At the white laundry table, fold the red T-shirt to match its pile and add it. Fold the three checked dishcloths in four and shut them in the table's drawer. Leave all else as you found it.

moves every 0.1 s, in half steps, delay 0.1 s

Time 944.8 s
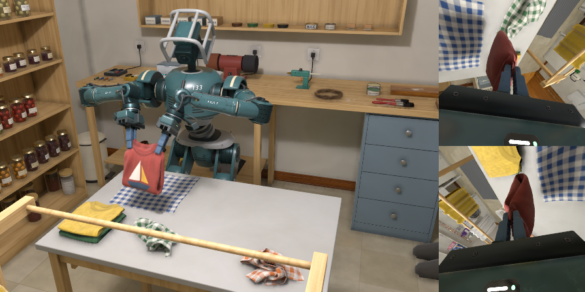C525 R412663592503580440542554573007e355636674 L437663582460580455487446417007e532638618

B501492500
B501491500
B501491500
B501490500
B501490499
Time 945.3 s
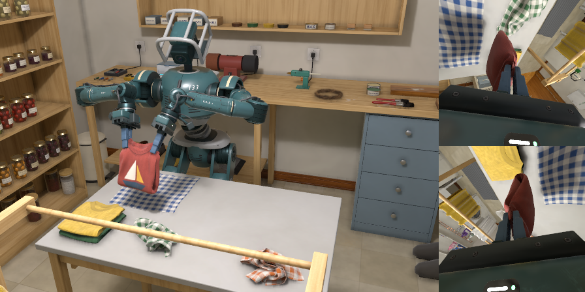C525 R407663594503580440542554573007e351636675 L432663583460580455487446417007e527638619

B502490499
B502489500
B502489500
B501489500
B501489500
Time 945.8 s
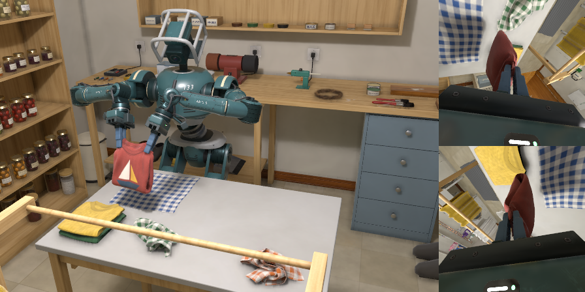C525 R401663595503580440542554573007e345636676 L426663584460580455486446417007e521638620

B501489500
B502490500
B502490500
B501490500
B501490500
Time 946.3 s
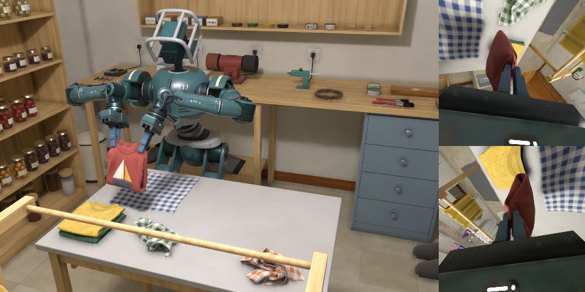C525 R396663596503580440542554573007e339636677 L421663585459580455487446417007e516638621

B501491500
B501492500
B501493500
B501493499
B501493499
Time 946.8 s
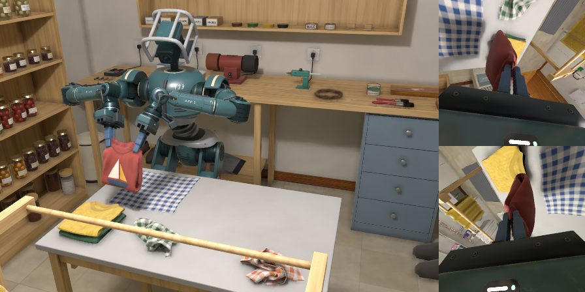C525 R391663597502580440542554573007e335636678 L417663586459580455486446417007e511638622

B501494500
B501496500
B500497500
B500497500
hold
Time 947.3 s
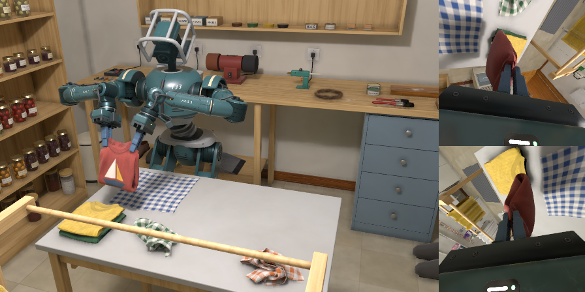C525 R389663597502580440542554573007e333636679 L414663587459580455486446417007e509638623

hold
hold
hold
hold
hold
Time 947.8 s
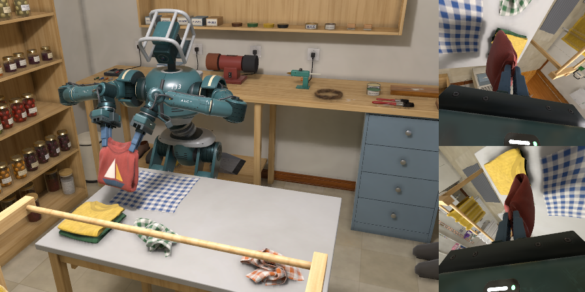C525 R388663597502580440542554573007e333636679 L414663587459580455486446417007e509638623

hold
hold
hold
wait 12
R492500491498500501500 L492500491498500501500
R482500481496500501500 L482500481496498501500
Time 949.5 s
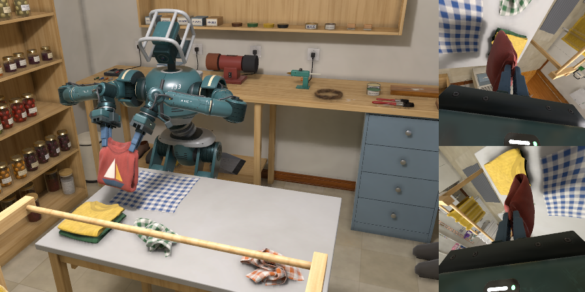C525 R388663597502580440542554573007e333636679 L414663586459579455487446417007e508638623

R473500471494502502500 L473500471496496501500
R465498464493502501500 L466500466494496502500
R462498459491500502500 L464500457491496502500
R460500453490502503500 L461500451490496503500
R460500450490502503500 L460500450490496503500
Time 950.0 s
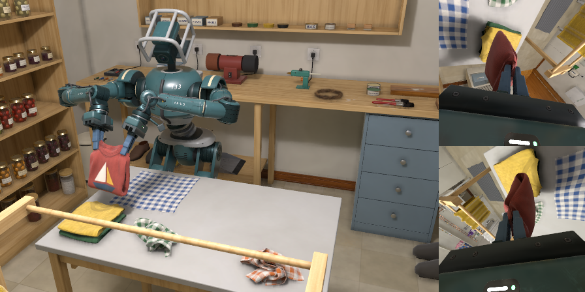C525 R380663588501576435542559569007e332638679 L406663578460576449490441420007e499638621

R462500449490502503500 L463500450490496503500
R463498447488504505500 L464500449488496505500
R466500448488504505500 L466500448488498505500
R469504448488504505500 L469504445490498503500
R469508448488504502500e514504488 L470508447490496503500e460502502
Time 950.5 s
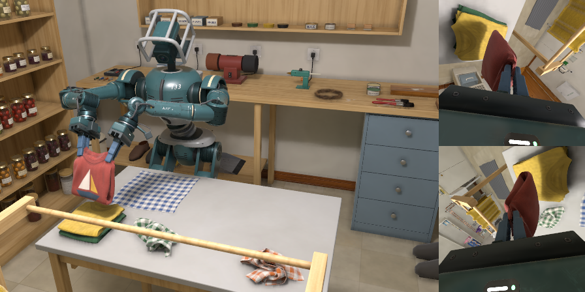C525 R370663574496570428541566562007e335640676 L396663564458570442494434425007e487640621

R470512447488504502500 L470512447487496503500e461504504
R470514447488504505500 L470514447487496503500
R473518450488502505500 L476516450488496505500
R477516454490502503500 L480516454490498503500
R483512465491502502500 L483512462491498502500
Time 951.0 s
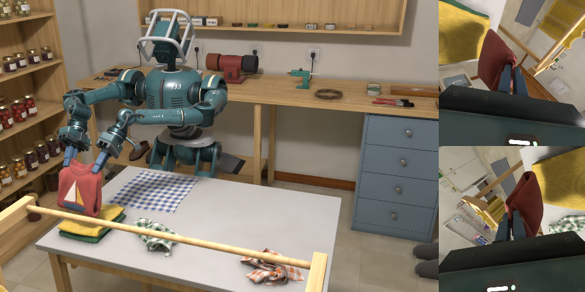C525 R362667560492562422541573554007e340643672 L388667550458562434499427432007e476642622

R488508473494502502500 L487510472494498502500
R493504485496502501500 L493504485
L499500496
hold
hold
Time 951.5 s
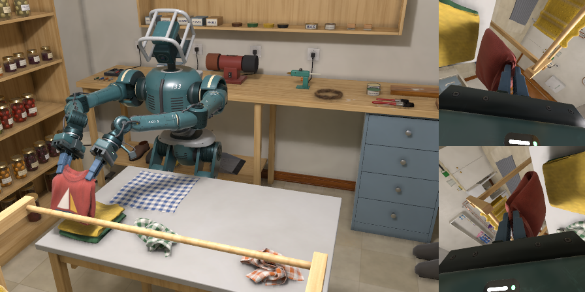C525 R360669556491559420541576551007e343644670 L386669545458559431500424434006e472644623

hold
hold
hold
hold
L500500500
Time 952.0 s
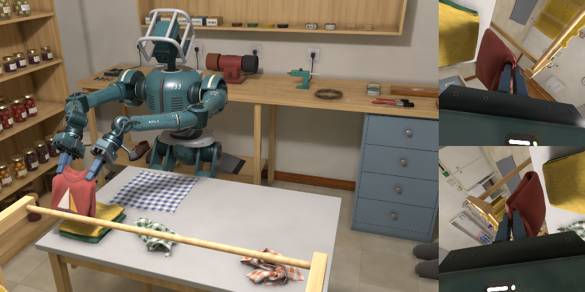C525 R360669556491559420541576551007e343644670 L386669545458559431500424434006e472644623

hold
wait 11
R500506494 L500506494
R501512489 L501514489
R501522483 L500522484
R500526484 L500526484
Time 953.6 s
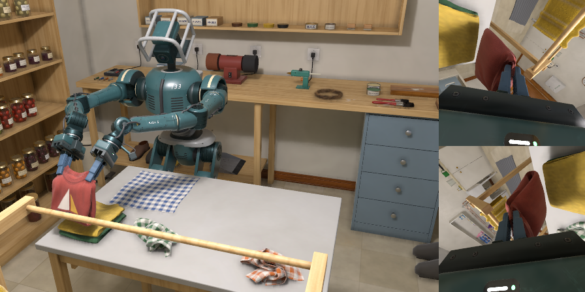C525 R360671553491559420541576551007e345646669 L386671543458559431501424434006e471645623

R499532490 L499532490
R500536494 L500536494
R502540499 L502540499
R501540502 L501542502
R501538507 L504538507
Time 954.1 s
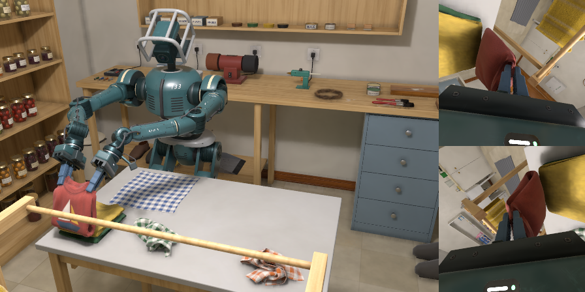C525 R361680552491559420541576551007e346651668 L386680542458559431501425434006e470650624

R503532513 L506532513
R507526523 L508526522
R512524532 L510524531e532506491
R511524535e470504520 L511524535
R510524533e475502516 L511522535
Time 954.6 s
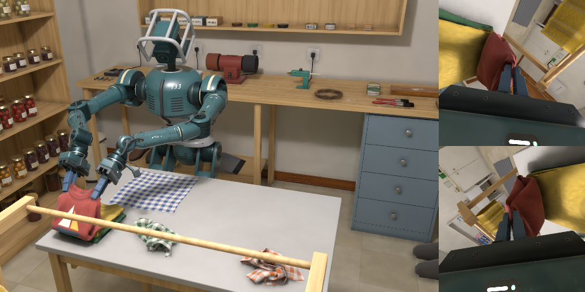C525 R362688558491559420541576551007e340654672 L388688547458559431500424435006e478653622

R512522532502500499500e479506515 L510524533
R512524532e482516516 L510524531502500499500
R512524532504498499500 L512524532503500497500
R510524531504498499500 L512524532504502499500
R510522531504498499500 L510524531504502499500
